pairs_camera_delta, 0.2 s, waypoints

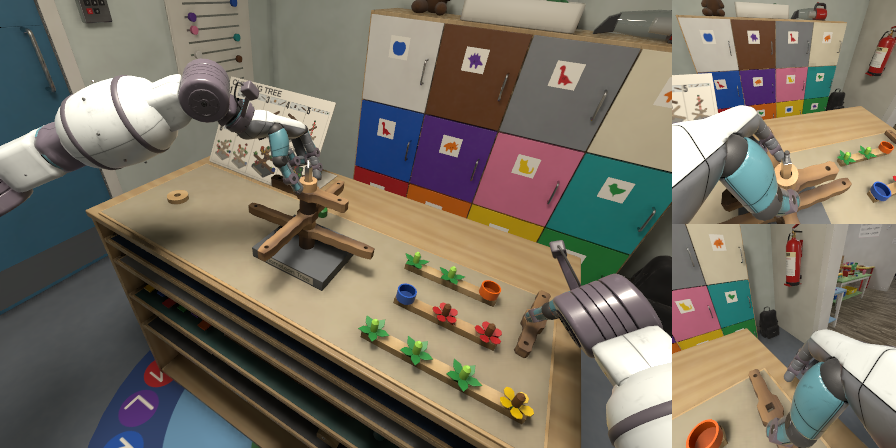R 418 174 646, -12 37 92, 99 -2 13, 40, tips 21 16 153, 22 100 155, 9 54 93. L -62 -98 722, 40 87 30, -51 48 -71, 30, tips 21 -23 153, 22 -92 155, 9 -55 84. Base. Camera 572, 7 -80 -59

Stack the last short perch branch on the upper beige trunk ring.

R: grip=+1 thumb thumb_x=+0 thumb_y=+0 thumb_z=+0 index index_x=+0 index_y=+0 index_z=+0 middle middle_x=+0 middle_y=+0 middle_z=+0 | L: position x=+0 y=+0 z=+0 grip=+1 thumb thumb_x=+1 thumb_y=+0 thumb_z=+0 index index_x=+0 index_y=-1 index_z=+0 middle middle_x=+0 middle_y=+0 middle_z=+7 | base forward=+0 left=+0 turn_left=+0.0
